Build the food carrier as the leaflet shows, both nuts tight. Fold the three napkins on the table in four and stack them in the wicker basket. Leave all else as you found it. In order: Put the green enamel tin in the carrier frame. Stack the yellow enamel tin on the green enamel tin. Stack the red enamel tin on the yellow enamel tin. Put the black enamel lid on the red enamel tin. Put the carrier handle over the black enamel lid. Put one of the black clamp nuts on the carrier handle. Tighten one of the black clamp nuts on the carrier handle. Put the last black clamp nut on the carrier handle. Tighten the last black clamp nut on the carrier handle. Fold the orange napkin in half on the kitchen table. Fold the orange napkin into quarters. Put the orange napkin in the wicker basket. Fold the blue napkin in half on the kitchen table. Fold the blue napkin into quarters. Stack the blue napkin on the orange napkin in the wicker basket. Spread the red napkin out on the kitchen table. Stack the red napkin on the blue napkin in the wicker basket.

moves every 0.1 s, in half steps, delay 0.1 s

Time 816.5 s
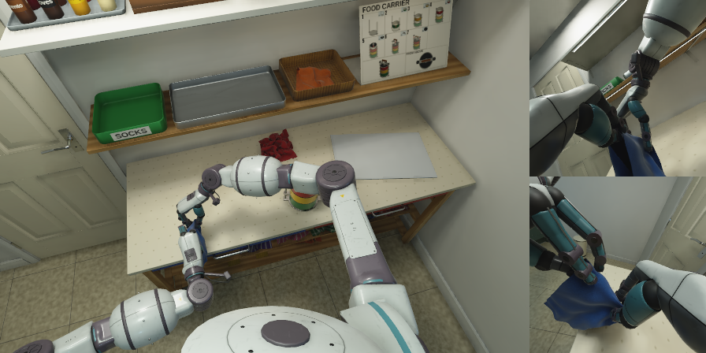C555 R420780389498596472401495490002t522543654i530565655m506566655e550698379 L423763372468562572525579444000t515451653i533445652m505434656e350727260

Rt500507499m500495499
Rt500508498i500493498
Rt501519494i499487495m501492496
Rt503528490i499480492m501489494
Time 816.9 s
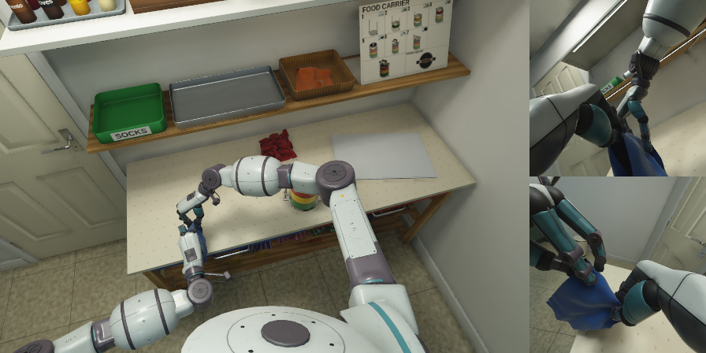C555 R420780389498596472401495490000t521543654i530564655m505564656e550698379 L423763372468562572525579444000t515451653i533445652m505434656e350727260

Rt503531488i498480491
Rm502488494
Ri492486493
Ri494483492
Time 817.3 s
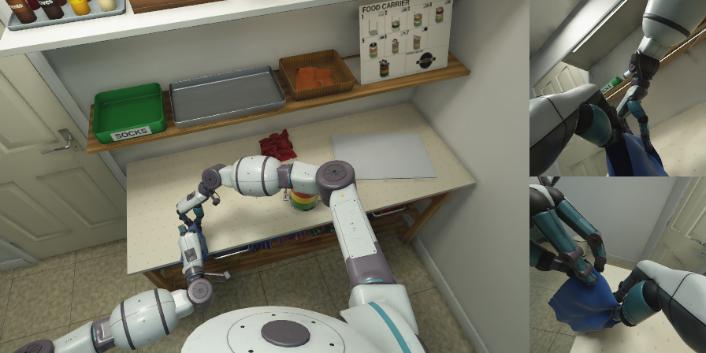C555 R420780389498596472401495490000t521544654i534561654m505563656e550698379 L423763372468562572525579444000t515451653i533445652m505434656e350727260

hold
Ri501480492
hold
Ri496482492
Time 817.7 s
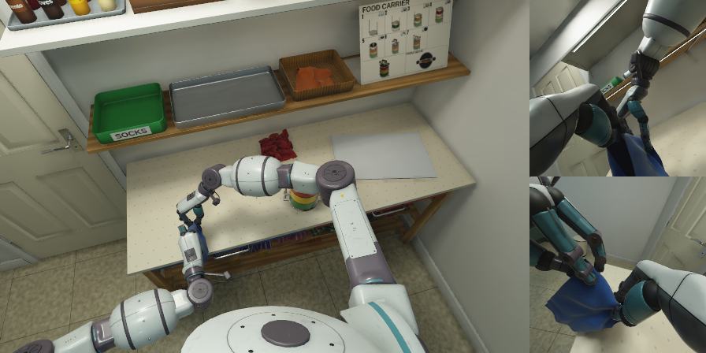C555 R420780389498596472401495490000t521544654i532562655m507563656e550698379 L423763372468562572525579444000t515451653i533445652m505434656e350727260

hold
hold
hold
Ri501481492
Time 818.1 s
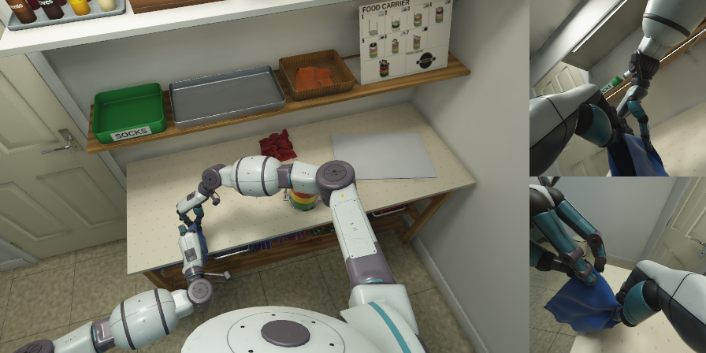C555 R420780389498596472401495490000t519544654i527562655m507563656e550698379 L423763372468562572525579444000t515451653i533445652m505434656e350727260

hold
hold
hold
hold
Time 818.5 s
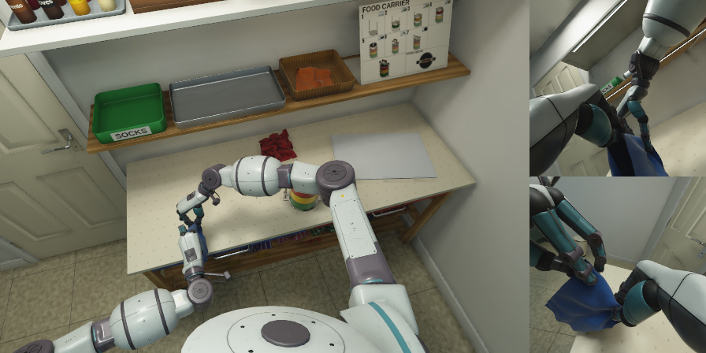C555 R420780389498596472401495490000t520543654i531561655m507563656e550698379 L423763372468562572525579444000t515451653i533445652m505434656e350727260

hold
hold
hold
hold
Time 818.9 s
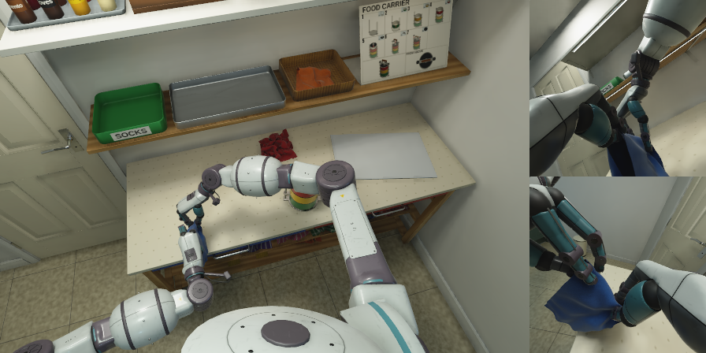C555 R420780389498596472401495490000t520543654i531561655m507563656e550698379 L423763372468562572525579444000t515451653i533445652m505434656e350727260

hold
hold
hold
hold
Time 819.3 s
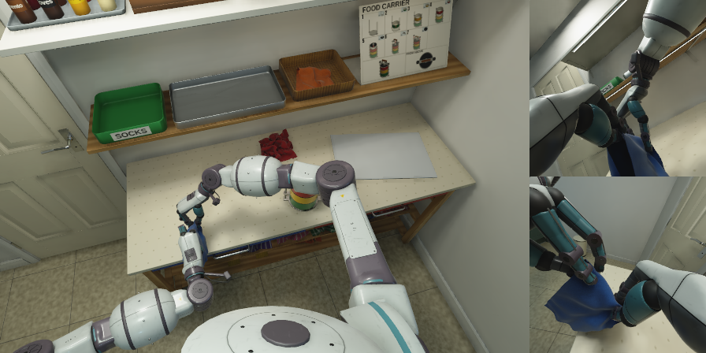C555 R420780389498596472401495490000t520543654i531561655m507563656e550698379 L423763372468562572525579444000t515451653i533445652m505434656e350727260

hold
hold
hold
hold
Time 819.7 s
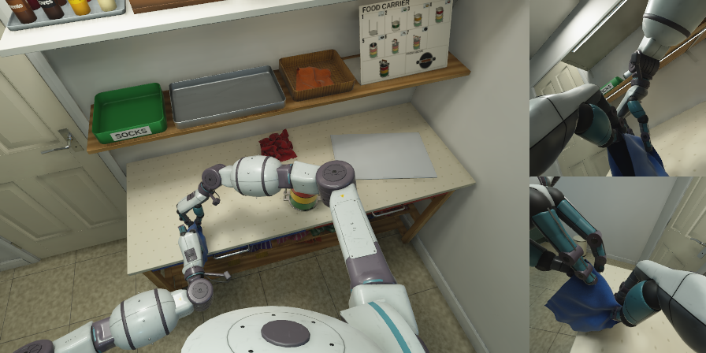C555 R420780389498596472401495490000t520543654i531561655m507563656e550698379 L423763372468562572525579444000t515451653i533445652m505434656e350727260

hold
hold
hold
R500498500
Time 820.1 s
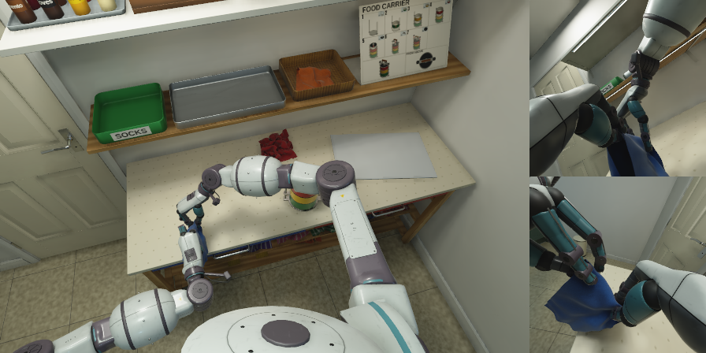C555 R420780389498596472401495490000t520543654i531561655m507563656e550698379 L423763372468562572525579444000t515451653i533445652m505434656e350727260

R498490505505500502500 L500498500
R494478513508504504500
R490462520512506504500 L500494500
R492452524517508507500e511446507 L500492500
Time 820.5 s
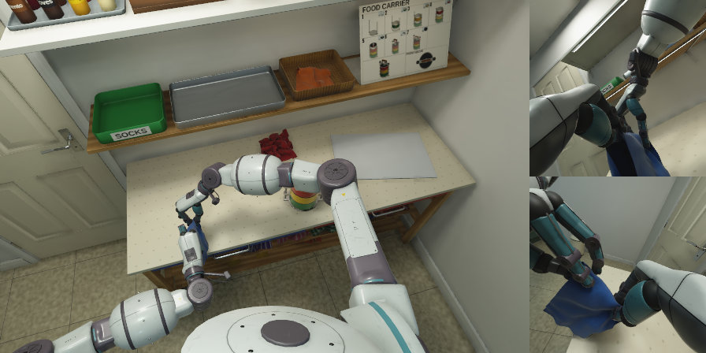C555 R419777391496597476401494492000t520543654i531561655m507563656e551696380 L423762372468562572525579444000t515451653i533445652m505434656e350727260

R494446524522512507500e518430508 L500490500497502499500
R499446520522516507500e522422507 L500488500497504499500
R503450514519518506500e518414504 L500486500496506499500
R507446512517520507500e513400500 L499480504496508499500
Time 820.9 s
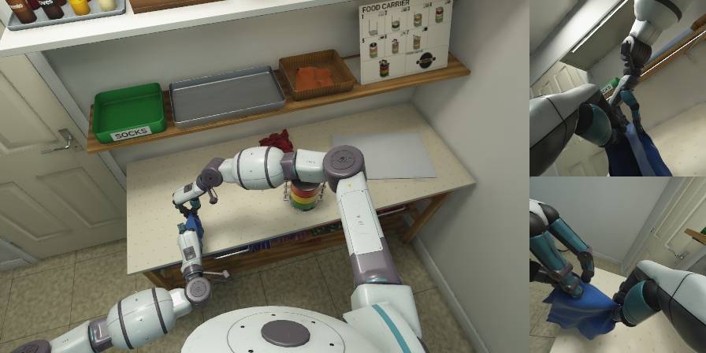C555 R418767396490599490401490500000t520543654i531561655m507563656e554683381 L423760372470562572524578442000t515451653i533444653m505434656e349725259

R510448516513522506500e507394495 L500476506493512498500
R514452521508522505500e500392489 L503472509490518497500
R522452526506524504500e506404487 L505468515489524498500
R528450530504526505500e524436489 L507460521489526498500
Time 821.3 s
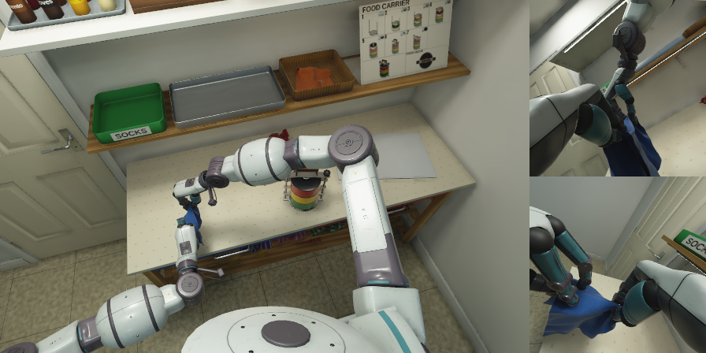C555 R420756399485599501402485515000t520543654i531561655m507563656e555661380 L424755375478566571519575436000t515451653i533444653m505434657e346719257

R534458530504526505500e550490497 L511460524487526498500
R538456535504524505500e566516500 L515456529487524498500
R543458536501524504500 L517454530489524498500
R544460533501524504500 L518454527489524498500
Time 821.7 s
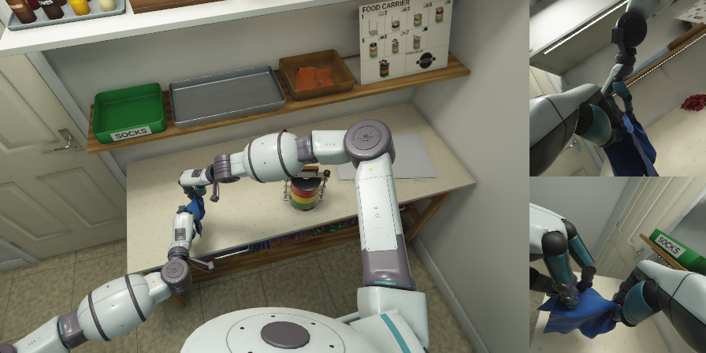C555 R427747405482598506407481531000t520543654i531561655m507563656e564655379 L426746381490572569507569428000t515450653i533444653m505433657e342708255

R542458527504524505500 L516454526489524498500
R543458525504526505500 L516454526489524498500
R547460524503526503500 L518454526489524498500e493452511
R548460521503524503500 L521454522489522500500e495450515
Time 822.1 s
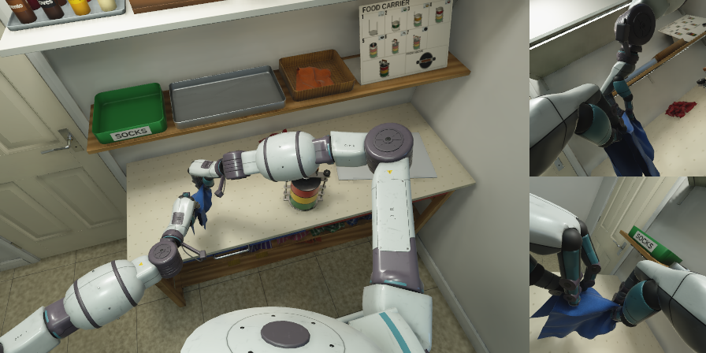C555 R436738410480597511415477547000t520543654i531561655m507563656e577658378 L430737387502577564496564423000t515450653i533444653m505433657e340700257

R547458517503522503500 L523456522492520501500e496458518
R548460515503522501500 L525458521492518501500e500464523
R548460515503522501500 L525458523492518501500e501464527
R548456515505522502500 L525456523494516502500e504462528
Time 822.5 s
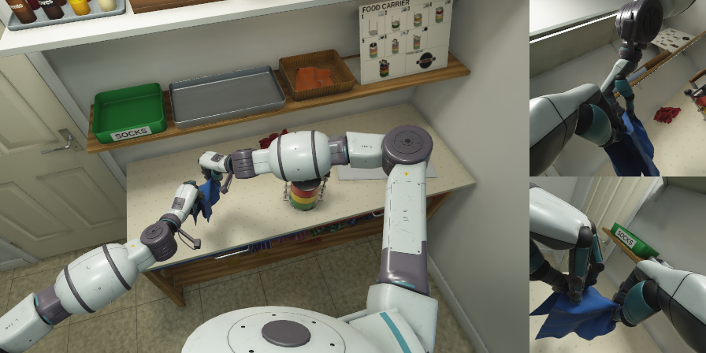C555 R446730413480597516424474560000t520543654i531561655m507563656e587658376 L436727391510581558485559421000t515450653i533444653m505433657e340692262

R552462513504522501500 L529462521494516502500e505462532
R552460513503520501500 L532460523494516502500
R552460513503520501500e539486484 L532460523494516500500
R549460512503522501500e534482483 L531460521494516500500
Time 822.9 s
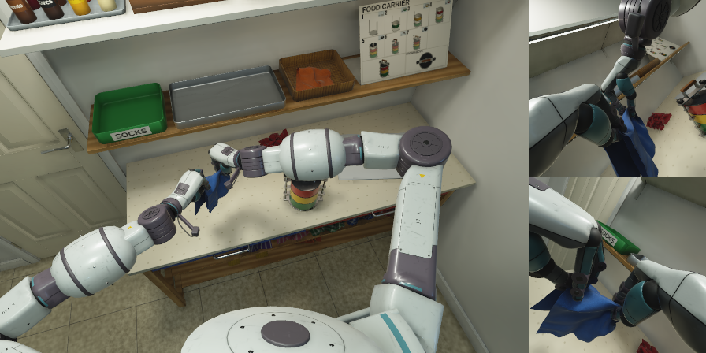C555 R456721416480596521434471570000t520543654i531561655m507563656e596656373 L442719396516583554475556421000t515450653i533444653m505433657e341684268

R549460512503522501500e530480483 L530458519494516502500
R548460510503520503500 L532458518492516503500
R550460510505522502500 L532460518492516503500
R550460510504522501500 L533460516494516502500
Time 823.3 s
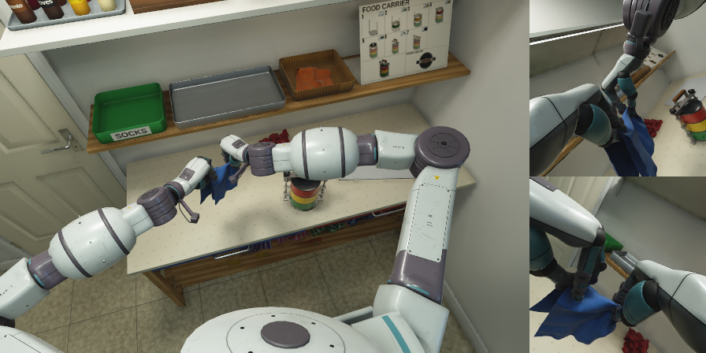C555 R466713418481595527446468578000t520543654i531561655m507563656e603653370 L450710400521585548465553422000t515450653i533444653m505433657e343674276

R548456510503522501500 L531456514494516502500
R545456507503522501500e524474483 L530454513494516502500
R546454505504520501500 L529454509496514501500
R547454500506520498500 L530456506496512501500
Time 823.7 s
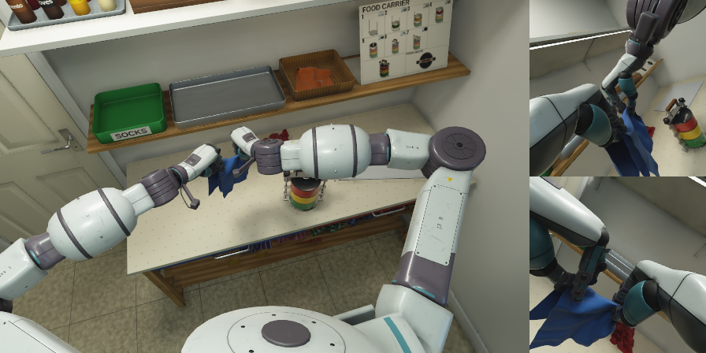C555 R475704419484594532460465584000t520543654i531561655m507563656e609650366 L457701403526587543456550426000t515450653i533444653m505433657e347663282

R548454498504520499500 L530454506497512503500e520444520
R547454496504520501500 L531454508499512503500e521440518
R546456492504520501500 L529456509498512501500
R545456488504520499500 L527456505496512501500
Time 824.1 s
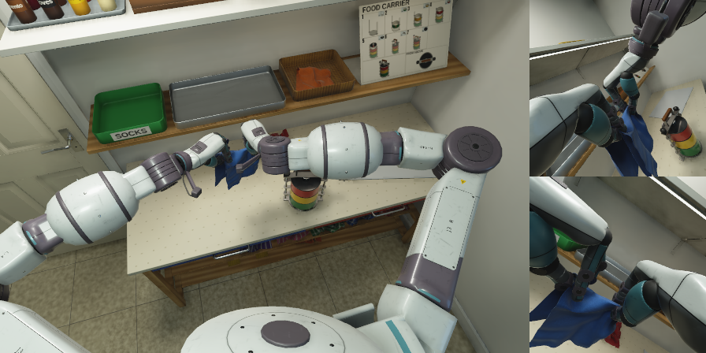C555 R484694418488592537472461588000t520543654i531561655m507563656e614646363 L464691405529587540449549429000t515450653i533444653m505433657e351652287

R544454486504520499500 L527454505497510503500
R543454484504520499500e513474483 L529456502499510503500
R543456483504520499500e511472483 L527456503499512503500
R541456483504520499500e509472484 L526456501498512501500
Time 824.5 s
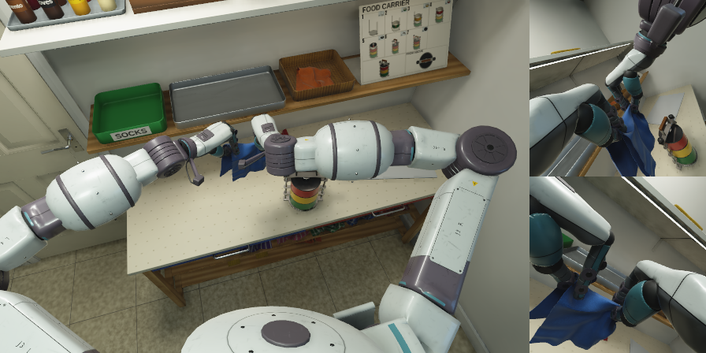C555 R493685415493591541485458590000t520543654i531561655m507563656e617642359 L471682406531588537443548433000t515450653i533444653m505433657e355644291

R533466484504516499500 L520466501498508501500
R524472489504512499500 L513472502499506503500
R515488495 L505486502
R508496499 L499496503
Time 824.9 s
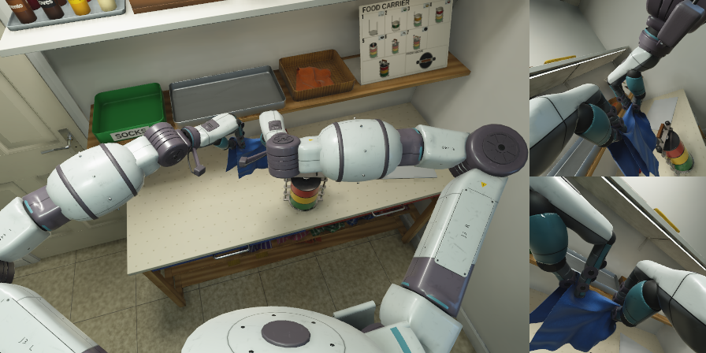C555 R499678412496590544494456589000t520543654i531561655m507563656e618638357 L476675406533588534438547437000t515450653i533444653m505433657e358641294

L496500501500500500500
hold
hold
hold
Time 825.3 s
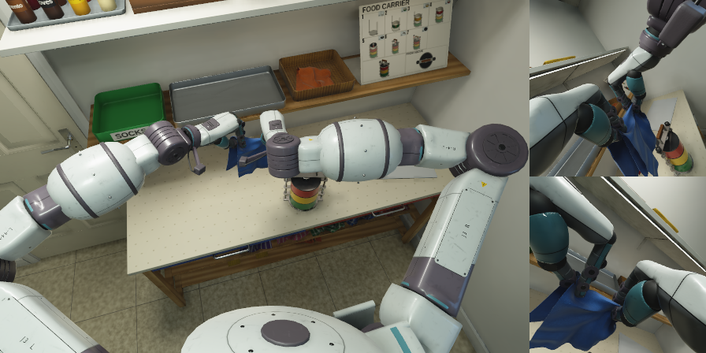C555 R499678412497590544494456589000t520543654i531561655m507563656e619637357 L476675406533588533438547437000t515450653i533444653m505433657e358641294

hold
hold
hold
hold
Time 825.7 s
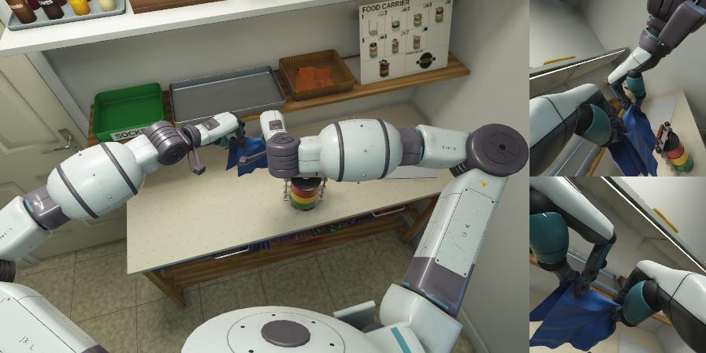C555 R499678412497590544494456589000t520543654i531561655m507563656e619637357 L476675406533588534438547437000t515450653i533444653m505433657e358641294

hold
hold
hold
hold
hold
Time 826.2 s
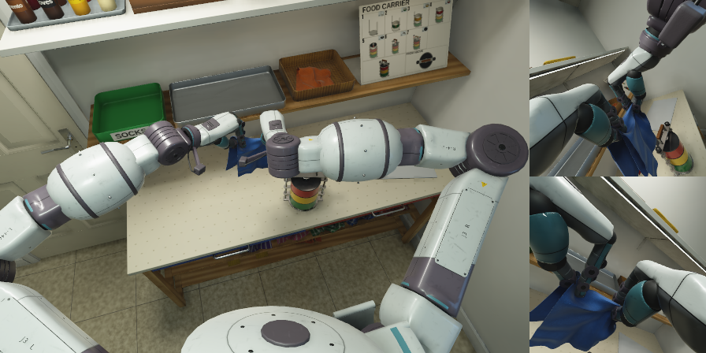C555 R499678412497590544494456589000t520543654i531561655m507563656e619637357 L476675406533588534438547437000t515450653i533444653m505433657e358641294

hold
hold
R503500501
R500500500 L499502503
R497498499 Le504490501
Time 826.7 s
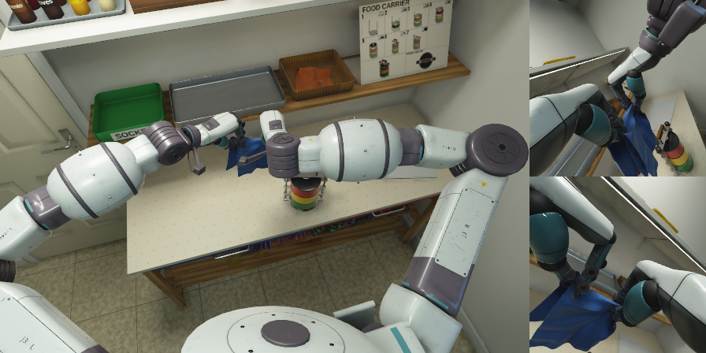C555 R499678412497590544494456589000t520543654i531561655m507563656e618637357 L476675406533588533438547437000t515450653i533444653m505433657e358641294

L499502503
R498500501
hold
hold
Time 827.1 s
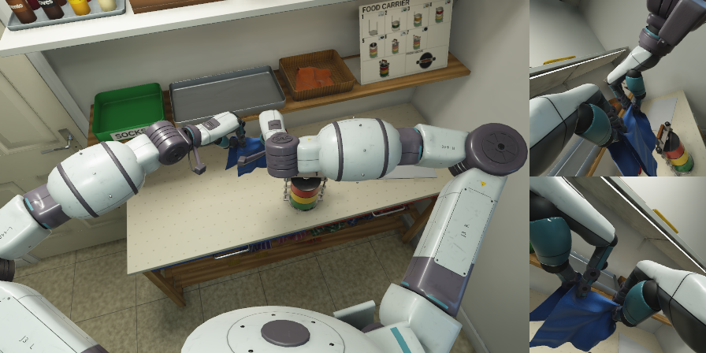C555 R499677412497590544494456589000t520543654i531561655m507563656e618637357 L476675406533588534438547437000t515450653i533444653m505433657e359640294

hold
hold
L500500500
hold
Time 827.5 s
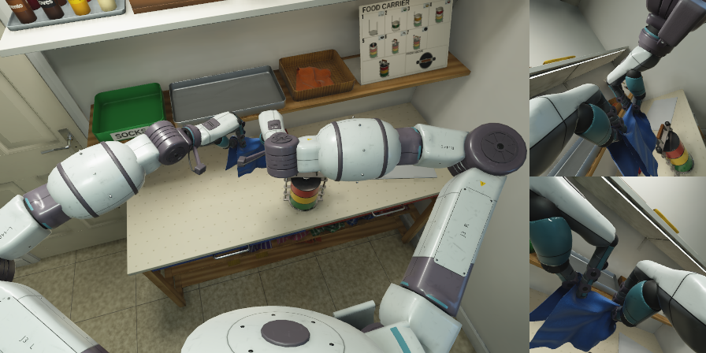C555 R499678412497590544494456590000t520543654i531561655m507563656e618637357 L476675406533588534438547437000t515450653i533444653m505433657e359640294

hold
B500499500
B502497500
B504493500
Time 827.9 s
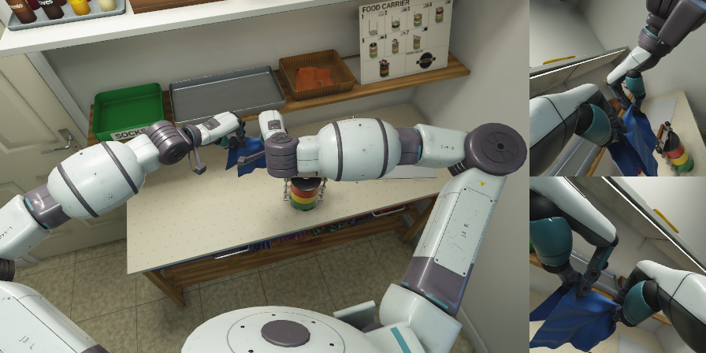C555 R499678412497590544494456590000t520543654i531561655m507563656e618637357 L476675406533588534438547437000t515450653i533444653m505433657e359640294

B505489500
R506502504 B507485499
B509482499
B511479499
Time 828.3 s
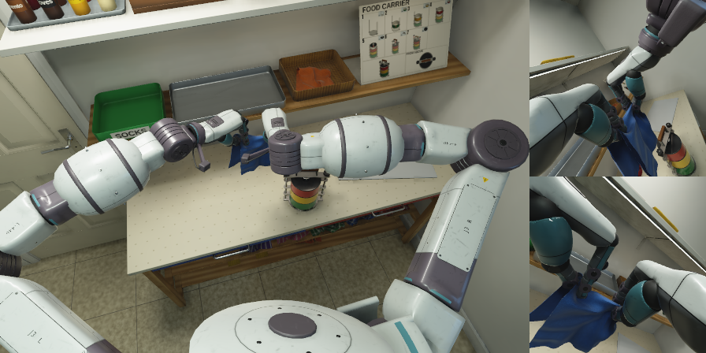C555 R502678415498590544494456590000t520543654i531561655m507563656e621637360 L480675409533588534438547437000t515450653i533444653m505433657e363640298

B512476500
B513474500
B514471499
B516468499
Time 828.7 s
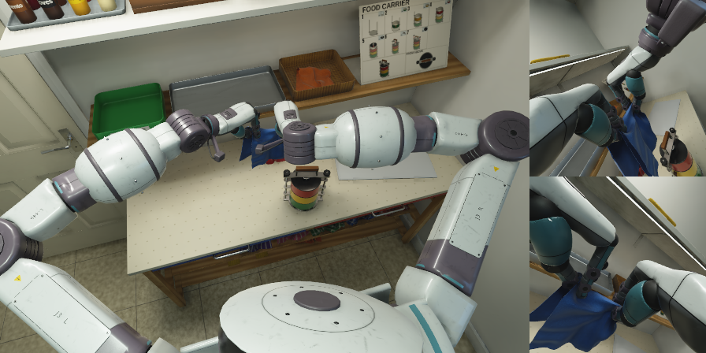C555 R511678422498590544494456590000t520543654i531561655m507563656e630637367 L488675417533588534438547437000t515450653i533444653m505433657e371640305

B517466499
B518465499
B518463499
B519461499
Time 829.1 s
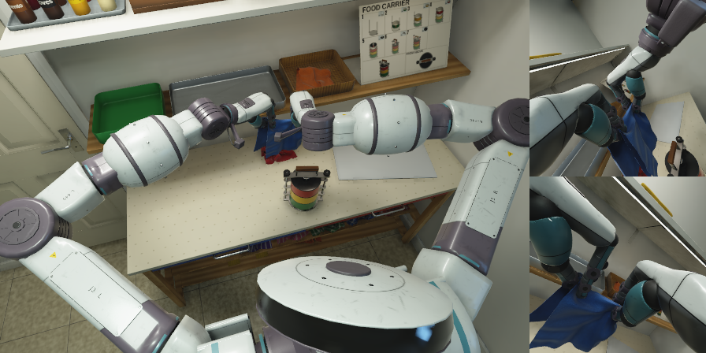C555 R523678433498590544494456590000t520543654i531561655m507563656e642637378 L501675427533588533438547437000t515450653i533444653m505433657e383640316

B520461499
B520460499
B520460499
B520460499
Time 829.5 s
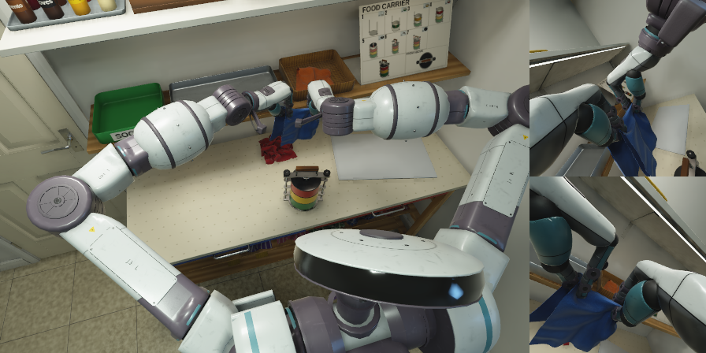C555 R537677446498590544495456590000t520543654i531561655m507563656e656637390 L515675440533588533438547437000t515450653i533444653m505433657e397640329

B520461499
B519461499
B519462499
B518463499
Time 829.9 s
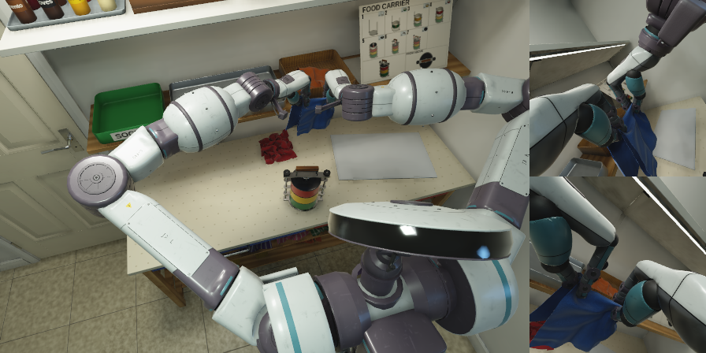C555 R550678457498590544495456590000t520543654i531561655m507563656e670637402 L528675451533588533438547437000t515450653i533444653m505433657e411640342

B517465499
B516467499
B515470499
B514472499
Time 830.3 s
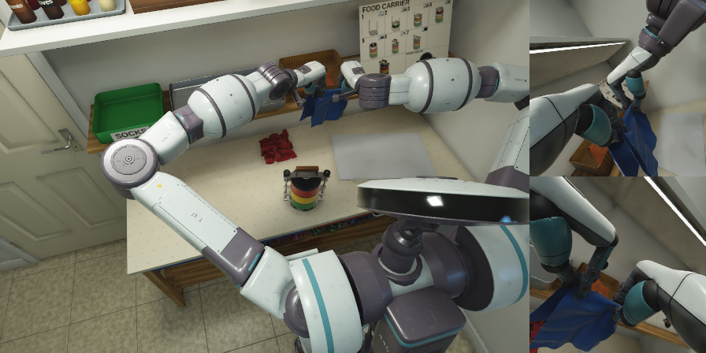C555 R565678469498590544495456590000t520543654i531561655m507563656e683637413 L543675464533588533437547438000t515450653i533444653m505433657e424640354

B513475500
B511477500
B510480499
B508484499
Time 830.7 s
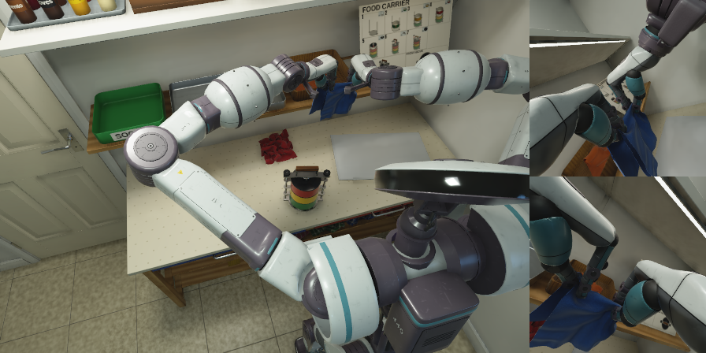C555 R574678477498590544495456590000t520543654i531561655m507563656e693637421 L551675471533588533437547438000t515450653i533444653m505433657e433640362

B506488500
B504491500
B503494500
hold
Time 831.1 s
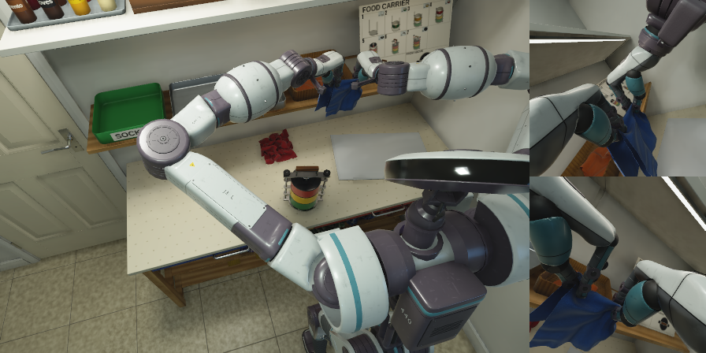C555 R580678482498590544495456590000t520543654i531561655m507563656e698637425 L557675476533588533437547438000t515450653i533444653m505433657e438640366

hold
hold
hold
L500500500
